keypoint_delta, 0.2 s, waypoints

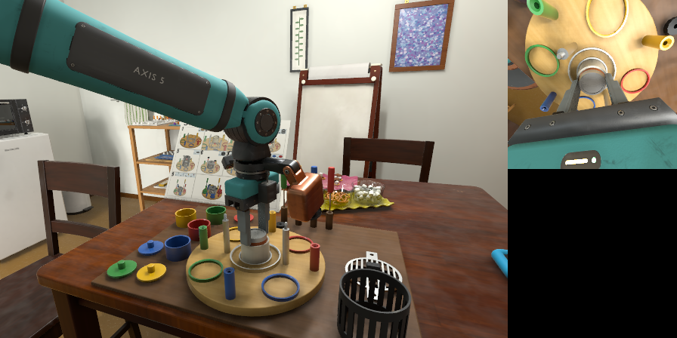R -5 274 510, 0 100 0, 63 0 77, 48. Camera 359, -1 27 96, 100 3 0

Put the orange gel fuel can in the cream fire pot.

R500501500493500493506500509
